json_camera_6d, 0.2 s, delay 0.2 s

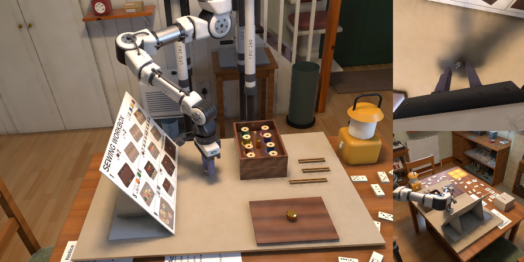R 42 127 1128, 9 82 56, -38 -49 78, 34. Base. Camera 789, -9 -82 -56
{"arm": {"position": [0.042, 0.127, 1.128], "rotation": [-0.920, 0.285, -0.271, -0.382, -0.488, 0.784], "gripper": 0.034}, "base": [0.000, 0.000, 0.000]}

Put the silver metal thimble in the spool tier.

{"arm": {"position": [0.042, 0.130, 1.130], "rotation": [-0.920, 0.283, -0.271, -0.382, -0.488, 0.785], "gripper": 0.029}, "base": [0.000, 0.000, 0.000]}
